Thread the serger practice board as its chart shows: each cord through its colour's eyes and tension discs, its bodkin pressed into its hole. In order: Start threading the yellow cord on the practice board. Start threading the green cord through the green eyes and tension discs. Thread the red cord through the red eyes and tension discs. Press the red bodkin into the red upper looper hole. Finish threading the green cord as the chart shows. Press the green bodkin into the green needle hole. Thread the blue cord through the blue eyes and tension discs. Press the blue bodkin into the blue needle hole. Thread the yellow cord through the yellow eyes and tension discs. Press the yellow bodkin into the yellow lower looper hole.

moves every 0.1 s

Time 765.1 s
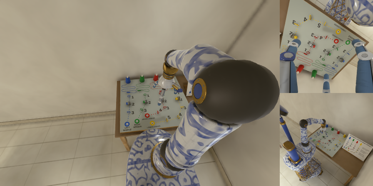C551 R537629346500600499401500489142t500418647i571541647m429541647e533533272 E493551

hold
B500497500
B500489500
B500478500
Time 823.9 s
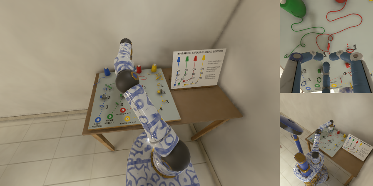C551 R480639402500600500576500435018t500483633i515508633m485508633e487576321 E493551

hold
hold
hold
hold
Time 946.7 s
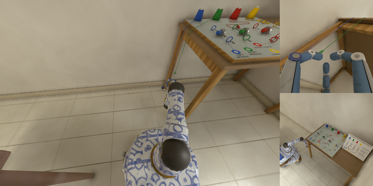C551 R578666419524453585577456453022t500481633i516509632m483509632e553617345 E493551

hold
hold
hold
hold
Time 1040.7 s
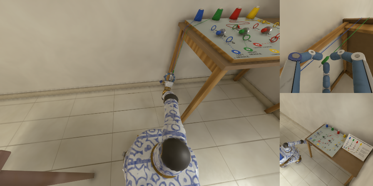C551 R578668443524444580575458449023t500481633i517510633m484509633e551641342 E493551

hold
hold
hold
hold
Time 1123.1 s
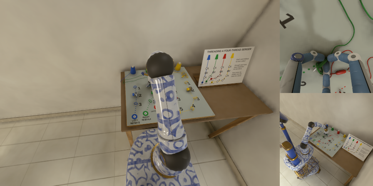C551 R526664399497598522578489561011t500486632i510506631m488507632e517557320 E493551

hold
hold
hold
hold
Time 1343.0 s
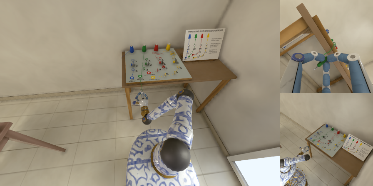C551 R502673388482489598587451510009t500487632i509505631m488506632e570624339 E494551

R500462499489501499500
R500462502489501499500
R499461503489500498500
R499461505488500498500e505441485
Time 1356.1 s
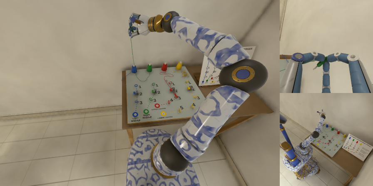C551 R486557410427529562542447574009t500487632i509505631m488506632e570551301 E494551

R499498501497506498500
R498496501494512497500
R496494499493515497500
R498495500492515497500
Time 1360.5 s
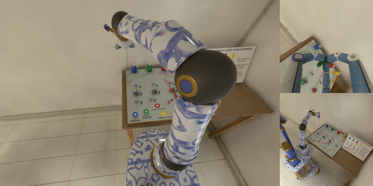C551 R480576398492564576583462541009t500487632i509505631m488506632e528534282 E494551

R519521498496500500500
R520520499496501500500
R520519500496501500500
R520519501495500499500
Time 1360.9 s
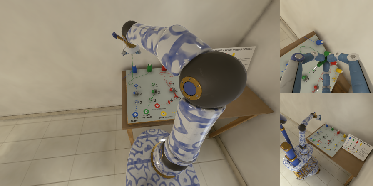C551 R488585397492568573583464542009t500487632i509505631m488506632e530534280 E494551

R521520501495500499500
R521520500495500499500
R522519500495501500500
R521520501494501500500
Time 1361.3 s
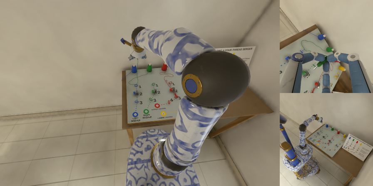C551 R498594397493574567583467545009t500487632i509505631m488506632e531534281 E494551

R520520502494501499500
R519520504494501499500e509503512
R518521506493501499500
R517521510493500500500
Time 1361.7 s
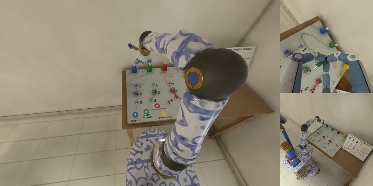C551 R506603399495580560583471546009t500487632i509505631m488506632e534535286 E494551

R514521513494500500500
R512521515494501499500
R509521518494501499500
R507520519495501499500
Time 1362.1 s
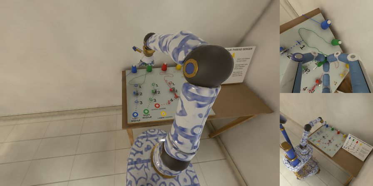C551 R511613405496585552584475549009t500487632i509505631m488506632e538540297 E494551

R506520520495501499500
R505520520495500500500
R504520520495500500500
R503520520495501499500
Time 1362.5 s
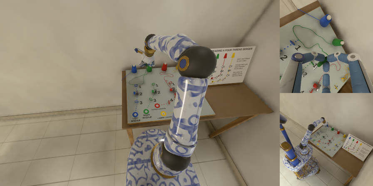C551 R514622414496589545584478550009t500487632i509505631m488506632e539547310 E494551

R503521520495501499500
R505521519496501500500
R509521518496501500500
R510520518496500499500
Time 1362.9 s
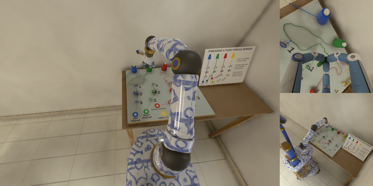C551 R516631422498593537584482550009t500487632i509505631m488506632e539556322 E494551

R512520517497500499500
R515520512497500500500
R517520506498501500500
R516520498499501500500
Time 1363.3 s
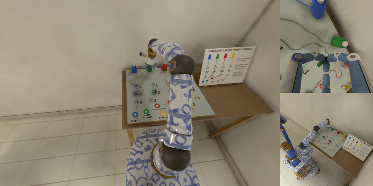C551 R522640427498595533584484551009t500487632i509505631m488506632e541565329 E494551

R513521489499500500500
R511519484
R508519481
R506519480e508491491
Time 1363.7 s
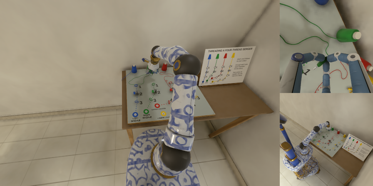C551 R527649421498595532584484551009t500487632i509505631m488506632e544562326 E494551

R504520481e507493493
R503519482e503494494
R502517484e501496495
R501514487e501497497
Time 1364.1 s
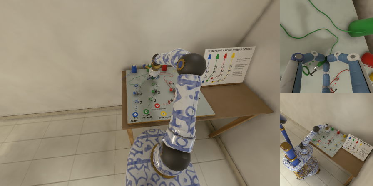C551 R529658413498595532584484551009t500487632i509505631m488506632e546559323 E494551

R500510490e500498498
R500505494e500499499
R500502498
hold
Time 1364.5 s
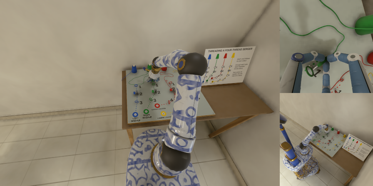C551 R529660410498595532584484551009t500487632i509505631m488506632e546559323 E494551

hold
hold
R500502497
R500504493
R500504491499499499500
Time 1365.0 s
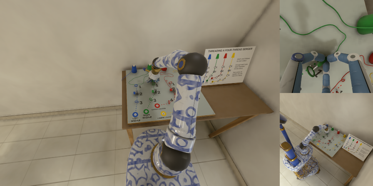C551 R529661409498595532585484551009t500487632i509505631m488506632e546558322 E494551

R500503491498499499500
R501501491498499500500
R501500490497498500500
R501499490
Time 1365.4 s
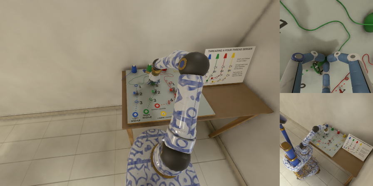C551 R529662404498596529583485554009t500487632i509505631m488506632e546557321 E494551

R501498492498499500500
R501498495
hold
hold
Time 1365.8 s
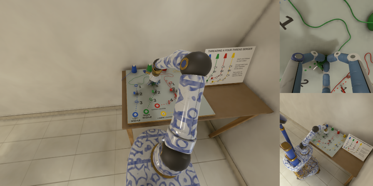C551 R529662402498596527583486555009t500487632i509505631m488506632e547556320 E494551

R499500501
R500501501
R500502501
R500503500
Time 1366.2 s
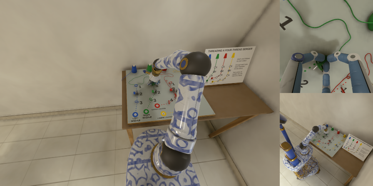C551 R529662403498596527583486555009t500487632i509505631m488506632e547556320 E494551

R500503500
R500502500
R500502500
hold
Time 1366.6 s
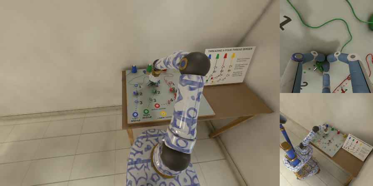C551 R529663403498596527583486555009t500487632i509505631m488506632e547557321 E494551

hold
hold
hold
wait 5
R500499500
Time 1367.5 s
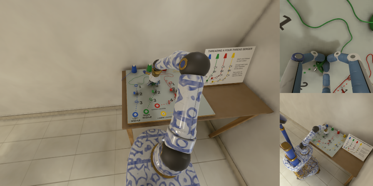C551 R529664403498596527583486555009t500487632i509505631m489507632e547557321 E494551

hold
hold
hold
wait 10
Rt500501500m501499499
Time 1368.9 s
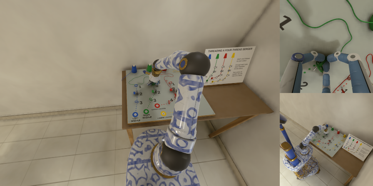C551 R529663403498596527583486555009t500487632i509505631m488507632e547557321 E494551

Rt500501500m501500500
Rt500499500i501501500m499501500
Rt500498500i502501500m498501500
Rt500497500i503501500m497501500
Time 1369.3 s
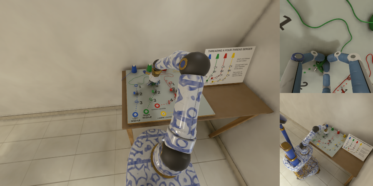C551 R529663403498596527583486555011t500486633i510506631m488508633e547557321 E494551

Ri502501500
Ri502501501m499500500
Ri502501501
R500500500i502501501
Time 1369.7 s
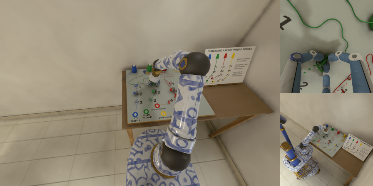C551 R529663403498596527583486555015t500484633i512507632m486508633e547557321 E494551

hold
hold
hold
hold
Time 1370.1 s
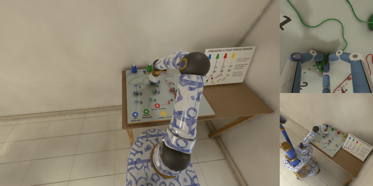C551 R529663403498596527583486555016t500484633i514508632m486508633e547557321 E494551

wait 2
Rt500504500i497499500m503498500
Rt500502499i498499499m502499499
Rm502499499
Rt500502499i498499499m503499498
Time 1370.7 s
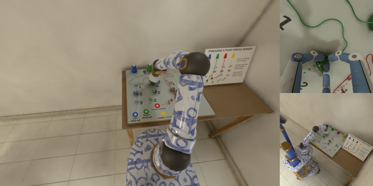C551 R529663403498596527583486555013t500486632i512507632m487507632e547557321 E494551

Rm502499499
hold
hold
R500500500
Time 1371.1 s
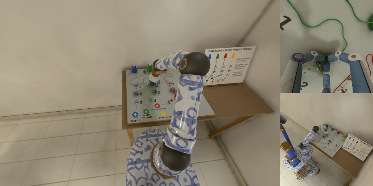C551 R529663403498596527583486555011t500487632i511506631m488507632e547557321 E494551

R500500501501500500500
R500501501503500500500m501498500
R500501500505500501500
R500501500506500502500
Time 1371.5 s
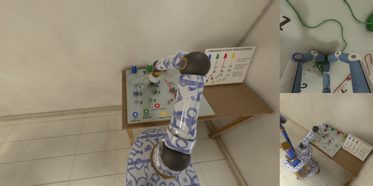C551 R529664403497595531583485554010t500487632i510506631m488507632e546556320 E494551

R501501500506500502500
R501501500507500501500
R500501500506500501500
R499501499504500501500
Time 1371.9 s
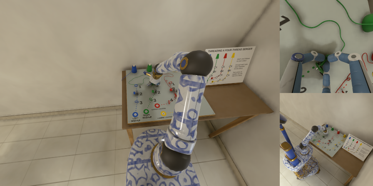C551 R529664403495592540583481552010t500487632i510506631m488507633e546554318 E494551

R500501500
R500501500500500500500
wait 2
Rt500501500
Rt500499500m501500500
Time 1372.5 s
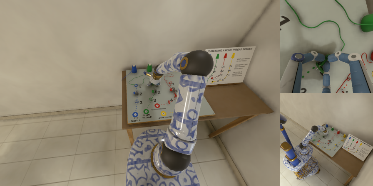C551 R529664403495591541583481552010t500487632i510506631m488507633e546553318 E494551

Ri501501500m499501500
hold
Rm499500500
hold
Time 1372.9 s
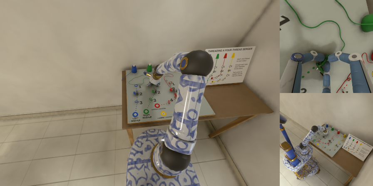C551 R529664403495591541583481552012t500486632i511507631m488508633e546553318 E494551

hold
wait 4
Rm499499500
hold
hold
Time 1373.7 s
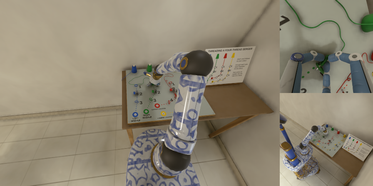C551 R529664403495591541583481552013t500486632i511507631m487508633e546554318 E494551

hold
Rt500499500
Rt500498500i501500500m498500500
Rt500498500
hold
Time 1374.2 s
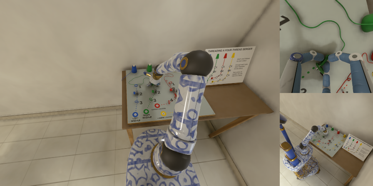C551 R529664403495591541583481552014t500484632i512507631m487508632e546554318 E494551

Rm498500500
hold
Rm498501501
hold
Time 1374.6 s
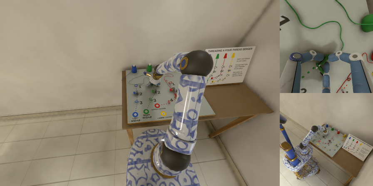C551 R529664403495591541583481552015t500484632i512507631m486508632e546554318 E494551

hold
hold
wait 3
Rt500503501i499499502m502499501
Rt500501500i500500501m501500500
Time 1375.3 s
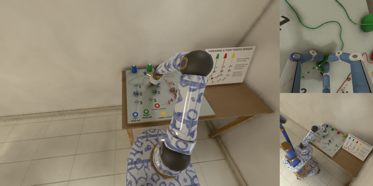C551 R529664403495591541583481552015t500484632i512507631m486508632e546553318 E494551

Rt500501499m502499499
R501501500
hold
R500501500
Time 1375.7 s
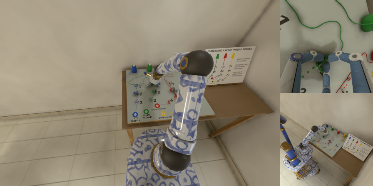C551 R529664403495591541583481552014t500485632i512507631m487507632e546553318 E494551

hold
hold
hold
R500500500
R500499500t500500501i501500501m499500501
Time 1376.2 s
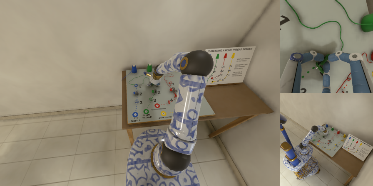C551 R529664403495591541583481552013t500485631i512507631m487507632e546553318 E494551

Rt500499501i501501501m499501501
Ri502501501
hold
hold
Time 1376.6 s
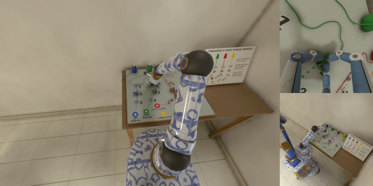C551 R529664403495591541583481552016t500484632i514508632m487508632e546553317 E494551

hold
Rt500498500i501501500m498501500
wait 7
Rt500499500i502501500m499501500
hold
hold
Rt500499500m499500500
hold
hold
hold
hold
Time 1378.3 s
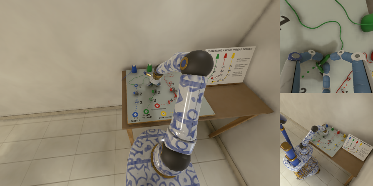C551 R529664403495591541583481552023t500481632i517510632m483510632e546553317 E494551

R500500503497498499500
R499500506494496498500
R500500507494496498500
R499500504496496499500
